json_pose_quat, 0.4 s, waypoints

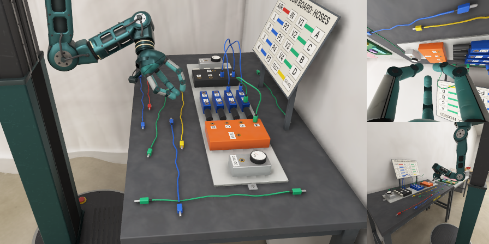R 373 -106 162, 60 -40 -69, 69 70 19, 25, tips 0 -20 152, 18 10 152, -18 11 153. Base. Camera 287 -1031 647, 10 83 -54, 99 -12 0
{"arm": {"position": [0.373, -0.106, 0.162], "rotation": [0.390, 0.382, 0.835, -0.062], "gripper": 0.025, "thumb": [0.000, -0.020, 0.152], "index": [0.018, 0.010, 0.152], "middle": [-0.018, 0.011, 0.153]}, "base": [0.000, 0.000, 0.000]}

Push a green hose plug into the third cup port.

{"arm": {"position": [0.335, -0.142, 0.102], "rotation": [0.202, 0.241, 0.919, -0.239], "gripper": 0.024, "middle": [-0.018, 0.010, 0.152]}}
